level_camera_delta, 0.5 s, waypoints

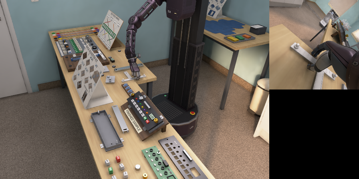R 13 934 1581, 0 100 0, 39 0 -92, 34, tips 12 16 104, 20 63 106, 6 63 106, -8 34 55, -18 33 50. Base. Camera 1707, 0 55 83, 100 0 0

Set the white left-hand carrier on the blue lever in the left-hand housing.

R500500500500500500471t501508500i500489500m500489500r500500500l500500500 B500500500
